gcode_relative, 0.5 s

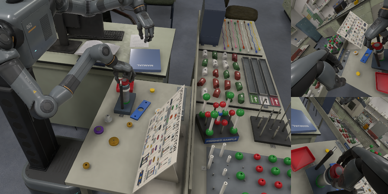R 483 75 176, 1 0 -100, 88 48 1, 43, tips 17 15 123, 26 75 125, 6 75 124, -13 42 57. L 546 292 309, 0 0 -100, -76 65 0, 24, tips 17 -26 123, 25 -67 124, 6 -67 125, -13 -40 67. Base. Camera 769 -923 958, -13 74 -66, 98 18 2

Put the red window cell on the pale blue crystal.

T1 G91 G1 X-0.4 Y0.1 Z-4.7 A0.0 B0.0 C0.0 S45.8
T1 M100 (thumb) -1.2 -13.3 1.1
T1 M100 (index) 0.9 8.5 1.2
T1 M100 (middle) 0.0 7.1 1.3
